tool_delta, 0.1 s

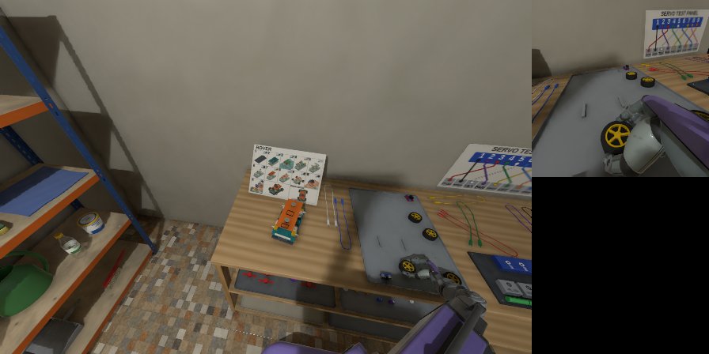R 611 843 387, -48 75 46, 69 0 72, 51, tips 15 14 122, 23 80 123, 6 80 123, -8 28 67, -17 30 58. Base. Camera 1680, 0 65 76, 100 0 0

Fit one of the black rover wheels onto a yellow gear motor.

R536500459500493498485t502525494i499488499m500484496r500500498l500501500 B500500500
